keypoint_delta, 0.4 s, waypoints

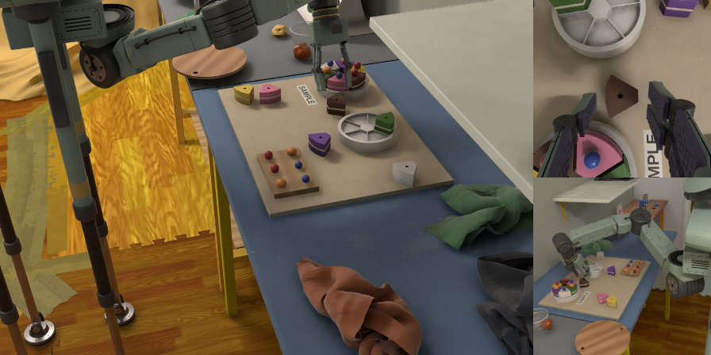R 139 826 1524, 11 88 -46, -97 1 -23, 55. Base. Camera 911, -2 59 81, 100 3 0

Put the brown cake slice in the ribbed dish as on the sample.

R504535494498501500498500500 B500500500
